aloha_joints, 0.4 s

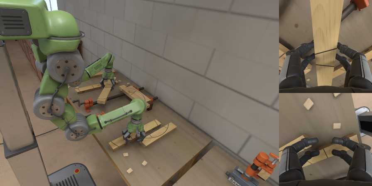R joints 13 -25 41 90 130 135 -38, 386 -269 85, 0 0 -100, -90 43 0, 32, tips 18 -24 131, 18 24 131, -18 24 131, -18 -24 131. L joints 9 3 33 75 121 147 69, 512 265 137, -1 0 -100, -73 68 1, 52, tips 18 34 146, 18 -34 146, -18 -34 146, -18 34 146. Torso joints 803. Base. Camera -58 -734 807, 59 62 -52, 77 -62 13
[0.154, 0.060, 0.580, 1.314, 2.104, 2.564, 1.198, 0.42, 0.018, 0.034, 0.146, 0.018, -0.034, 0.146, -0.018, -0.034, 0.146, -0.018, 0.034, 0.146, 0.232, -0.441, 0.719, 1.579, 2.264, 2.353, -0.663, 0.25, 0.018, -0.024, 0.131, 0.018, 0.024, 0.131, -0.018, 0.024, 0.131, -0.018, -0.024, 0.131, 0.803, 0.000, 0.000, 0.000]

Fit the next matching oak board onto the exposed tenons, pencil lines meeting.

[-0.023, 0.371, 0.275, 1.216, 2.258, 2.361, 1.992, 0.29, 0.018, 0.021, 0.143, 0.018, -0.014, 0.141, -0.018, -0.014, 0.141, -0.018, 0.014, 0.141, 0.288, -0.504, 0.752, 1.542, 2.349, 2.237, -1.229, 0.25, 0.018, -0.024, 0.131, 0.018, 0.024, 0.131, -0.018, 0.024, 0.131, -0.018, -0.024, 0.131, 0.803, 0.000, 0.000, 0.000]
